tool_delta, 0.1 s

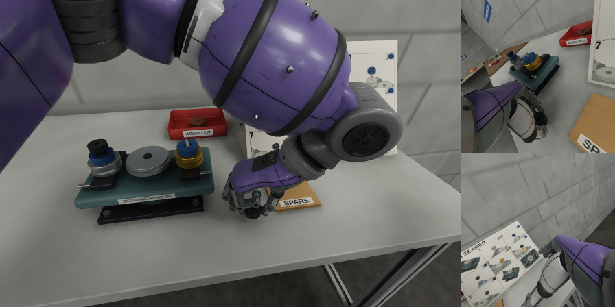R 394 114 187, -64 56 53, 66 4 75, 96, tips 15 -12 123, 21 106 124, 4 106 125, -13 107 122. L 40 300 247, 0 100 0, 97 0 -25, 24, tips 15 -25 124, 24 -64 125, 6 -65 125, -10 -41 58. Base. Camera 342, 0 59 81, 100 0 0

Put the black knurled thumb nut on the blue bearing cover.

R500500500 L501497464500500491485t501485496i498507498m500508497r500500500 B500500500
